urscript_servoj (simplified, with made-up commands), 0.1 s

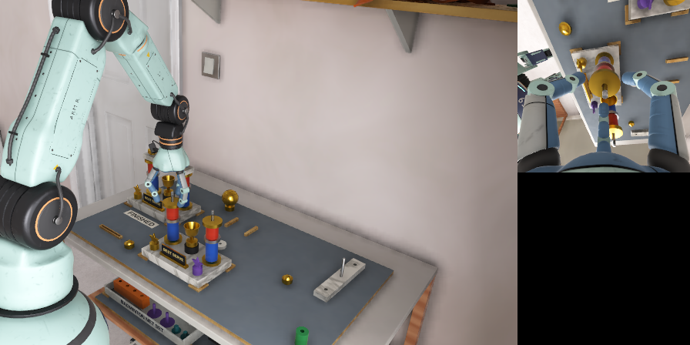R joints -13 16 118 -3 39 54, 396 93 179, 0 0 -100, 78 -63 0, 61, tips 0 -39 147, 33 20 147, -33 19 147. Torso joints 278. Base. Camera -351 -727 754, 74 53 -41, 60 -80 6
servoj([-0.2240, 0.2713, 2.0511, -0.0463, 0.6875, 0.9366])
rq_move(145)
set_thumb([0.000, -0.039, 0.147])
set_index([0.033, 0.020, 0.147])
set_middle([-0.033, 0.019, 0.147])
set_torso([0.278])
set_base([0.000, 0.000, 0.0000])

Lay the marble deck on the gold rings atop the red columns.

servoj([-0.1678, 0.2339, 2.0141, -0.0312, 0.7614, 0.9190])
rq_move(130)
set_thumb([0.000, -0.043, 0.147])
set_index([0.037, 0.022, 0.147])
set_middle([-0.037, 0.021, 0.147])
